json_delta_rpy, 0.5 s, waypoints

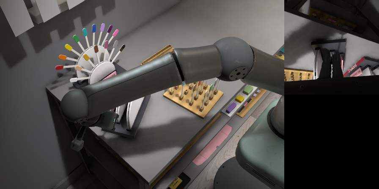R 448 479 116, 19 -38 -91, 90 45 0, 3. Camera 21 716 793, 48 -44 -76, -71 -70 -4

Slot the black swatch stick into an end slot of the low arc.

{"arm": {"position": {"x": 5.2, "y": -9.3, "z": -5.8}, "grip": 0.00}}
